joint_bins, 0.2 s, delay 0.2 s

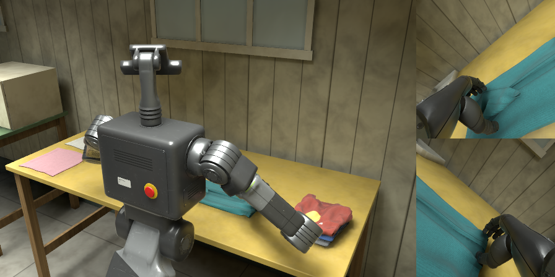R joints 25 42 -59 117 -11 -59 67, 453 -134 40, 38 6 -92, 91 14 38, 44, tips 15 17 124, 21 76 125, 4 76 126, -13 77 122, -28 79 109. L joints 39 47 -72 122 3 -75 78, 425 160 46, 20 0 -98, -98 -1 -20, 77, tips 15 -1 124, 21 -92 125, 4 -93 125, -12 -93 121, -28 -94 107. Torso joints 337. Base. Camera -831 -707 905, 78 49 -39, 52 -85 -2

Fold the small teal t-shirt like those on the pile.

132 131 129 133 140 124 123 117 128 128 128 128 128 128 128 128 128 128 128 128 128 128 128 133 126 131 125 143 125 122 204 128 128 128 128 128 128 128 128 128 128 128 128 128 128 128 128 128 128 128
